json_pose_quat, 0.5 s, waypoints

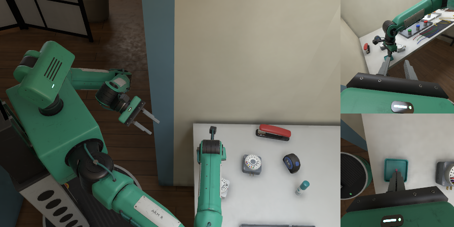R 516 -331 27, 28 18 -94, 83 -55 14, 1. L 337 -164 227, 41 -81 -41, -89 -26 -36, 40. Camera 32 -734 1214, 33 48 -82, 82 -57 -1
{"right": {"position": [0.516, -0.331, 0.027], "rotation": [0.010, -0.863, -0.476, -0.167], "gripper": 0.001}, "left": {"position": [0.337, -0.164, 0.227], "rotation": [0.184, 0.611, -0.578, 0.509], "gripper": 0.040}}

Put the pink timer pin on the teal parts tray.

{"right": {"position": [0.516, -0.331, 0.021], "rotation": [0.014, -0.862, -0.478, -0.167], "gripper": 0.000}, "left": {"position": [0.337, -0.165, 0.227], "rotation": [0.185, 0.607, -0.581, 0.510]}}
